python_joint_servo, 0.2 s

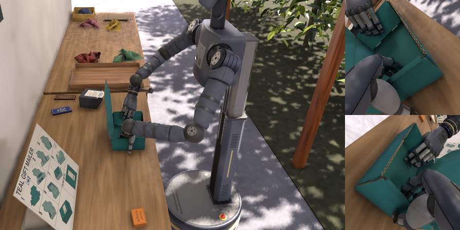R joints 33 42 -65 98 64 -38 -52, 474 -101 47, 34 2 -94, 4 100 4, 27, tips 15 22 124, 21 63 125, 5 67 125, -13 62 121, -27 64 110. L joints 29 30 -46 79 75 -63 -73, 484 119 16, 8 -2 -100, 5 100 -1, 91, tips 15 6 125, 21 -100 125, 4 -100 125, -12 -99 121, -28 -98 106. Torso joints 809. Base. Camera 565 1479 1062, -18 -83 -53, -98 19 5
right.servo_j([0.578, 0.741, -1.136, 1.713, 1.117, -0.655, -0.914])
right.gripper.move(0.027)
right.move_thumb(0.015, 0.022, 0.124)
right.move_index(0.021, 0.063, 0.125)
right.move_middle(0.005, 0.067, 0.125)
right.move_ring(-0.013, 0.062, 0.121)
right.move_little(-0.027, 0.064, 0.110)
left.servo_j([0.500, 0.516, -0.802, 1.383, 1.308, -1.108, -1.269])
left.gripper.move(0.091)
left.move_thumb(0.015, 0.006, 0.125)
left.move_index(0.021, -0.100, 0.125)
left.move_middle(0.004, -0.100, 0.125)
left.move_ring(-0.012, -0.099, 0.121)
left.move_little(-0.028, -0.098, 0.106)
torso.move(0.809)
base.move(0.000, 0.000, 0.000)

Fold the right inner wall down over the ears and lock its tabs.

right.servo_j([0.512, 0.731, -1.121, 1.728, 0.845, -0.570, -0.824])
right.gripper.move(0.009)
right.move_thumb(0.015, 0.029, 0.123)
right.move_index(0.021, 0.056, 0.124)
right.move_middle(0.005, 0.063, 0.125)
right.move_ring(-0.013, 0.058, 0.121)
right.move_little(-0.027, 0.060, 0.110)
left.servo_j([0.514, 0.492, -0.833, 1.343, 1.257, -1.111, -1.243])
left.gripper.move(0.095)
left.move_thumb(0.015, 0.006, 0.124)
left.move_middle(0.002, -0.107, 0.126)
left.move_little(-0.028, -0.099, 0.105)
torso.move(0.808)
